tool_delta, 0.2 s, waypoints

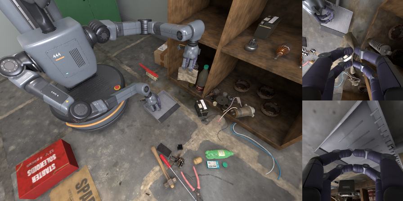R -25 979 669, 37 93 1, -4 0 100, 2, tips 22 -11 157, 22 10 157, -22 8 156, -22 -8 156. L 203 648 754, 0 100 0, 49 0 87, 0, tips 22 10 173, 22 -7 171, -22 -8 172, -22 9 172. Camera 1019, -7 80 60, 100 9 0

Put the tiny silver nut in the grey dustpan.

R510500523499500500498t500503499i500496498m500497499r500503499 L500500500500500500500t500474485i500533479m500536477r500463477
